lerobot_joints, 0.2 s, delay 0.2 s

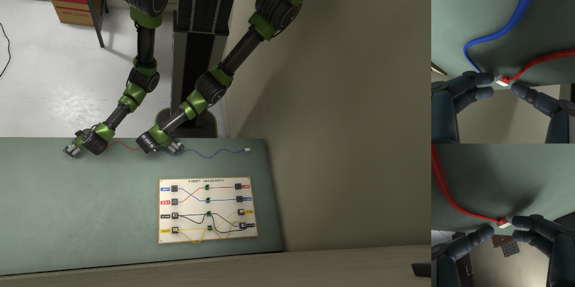R joints 34 1 84 -43 -101 1, 339 -585 10, 2 -74 -67, 93 -23 28, 24, tips 0 -21 129, 12 20 130, -12 20 131. L joints -55 34 37 18 -112 96, 326 -88 9, -2 73 -68, -91 -29 -29, 23, tips 0 20 128, 12 -20 130, -12 -20 131. Torso joints 680. Base. Camera 844 -161 1162, -40 20 -89, 8 98 18
{"right_j1.pos": 33.7, "right_j2.pos": 1.2, "right_j3.pos": 83.7, "right_j4.pos": -43.5, "right_j5.pos": -100.9, "right_j6.pos": 0.9, "right_grip.pos": 19, "right_thumb_x.pos": 0.0, "right_thumb_y.pos": -21.0, "right_thumb_z.pos": 129.3, "right_index_x.pos": 11.5, "right_index_y.pos": 20.2, "right_index_z.pos": 130.4, "right_middle_x.pos": -11.5, "right_middle_y.pos": 19.8, "right_middle_z.pos": 130.7, "left_j1.pos": -55.0, "left_j2.pos": 33.7, "left_j3.pos": 36.8, "left_j4.pos": 17.7, "left_j5.pos": -112.1, "left_j6.pos": 96.0, "left_grip.pos": 18, "left_thumb_x.pos": 0.0, "left_thumb_y.pos": 19.5, "left_thumb_z.pos": 128.3, "left_index_x.pos": 11.5, "left_index_y.pos": -20.5, "left_index_z.pos": 130.2, "left_middle_x.pos": -11.5, "left_middle_y.pos": -20.0, "left_middle_z.pos": 130.7, "t1.pos": 680.0, "forward.pos": 0.0, "left.pos": 0.0, "turn_left.pos": 0.0}

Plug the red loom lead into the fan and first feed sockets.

{"right_j1.pos": 33.6, "right_j2.pos": 1.2, "right_j3.pos": 83.6, "right_j4.pos": -43.4, "right_j5.pos": -100.7, "right_j6.pos": 1.0, "right_grip.pos": 17, "right_thumb_x.pos": 0.0, "right_thumb_y.pos": -18.7, "right_thumb_z.pos": 129.5, "right_index_x.pos": 11.5, "right_index_y.pos": 17.6, "right_index_z.pos": 130.4, "right_middle_x.pos": -11.5, "right_middle_y.pos": 17.4, "right_middle_z.pos": 130.8, "left_j1.pos": -55.0, "left_j2.pos": 35.0, "left_j3.pos": 33.9, "left_j4.pos": 17.7, "left_j5.pos": -111.8, "left_j6.pos": 95.5, "left_grip.pos": 19, "left_thumb_x.pos": 0.0, "left_thumb_y.pos": 19.7, "left_thumb_z.pos": 130.5, "left_index_x.pos": 11.5, "left_index_y.pos": -18.1, "left_index_z.pos": 130.3, "left_middle_x.pos": -11.5, "left_middle_y.pos": -17.6, "left_middle_z.pos": 130.8, "t1.pos": 679.7, "forward.pos": 0.0, "left.pos": 0.2, "turn_left.pos": 0.0}
